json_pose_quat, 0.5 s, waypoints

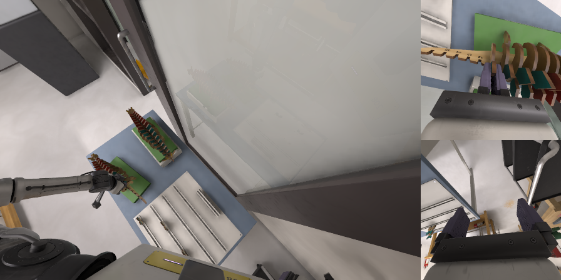R -23 -370 244, -30 7 -95, -62 -77 14, 94. L 175 476 168, 0 0 -100, 37 93 0, 6. Camera 215 13 980, 36 9 -93, 24 -97 0
{"right": {"position": [-0.023, -0.370, 0.244], "rotation": [0.019, 0.927, -0.340, -0.157], "gripper": 0.094}, "left": {"position": [0.175, 0.476, 0.168], "rotation": [0.000, 0.186, 0.983, 0.000], "gripper": 0.006}}

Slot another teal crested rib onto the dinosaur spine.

{"left": {"position": [0.175, 0.476, 0.166], "rotation": [0.000, 0.191, 0.982, 0.003], "gripper": 0.021}}
